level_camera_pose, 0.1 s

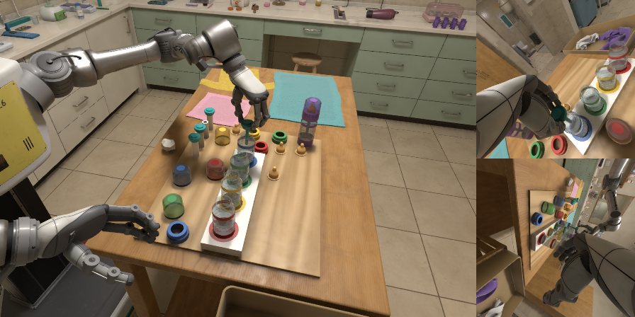R -159 447 275, 88 42 -20, 14 16 98, 78, tips 11 4 134, 25 98 136, 6 98 135, -11 99 131. L 39 459 711, 0 100 0, -81 0 59, 32, tips 14 -25 134, 25 -73 135, 7 -73 135, -11 -46 60. Base. Camera 1499, 1 64 77, 100 -2 0
R460612319588542480514516598078t500500500i500500500m500500500r500500500 L510615428500600500419500559032t500500500i500500500m500500500r500500500 B500500500

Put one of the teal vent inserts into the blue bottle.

Ri500499500m500499500 L510619428500600500419500559017t500484496i499509498m499508498
